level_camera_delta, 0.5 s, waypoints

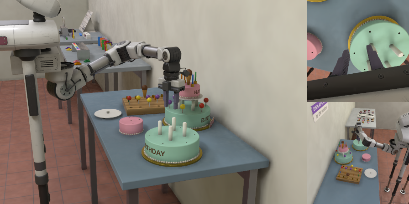R 78 528 1604, 0 100 -1, 78 0 -63, 40. Base. Camera 709, 0 30 95, 100 0 0

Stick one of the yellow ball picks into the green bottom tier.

R455514694500500500500 B500500500
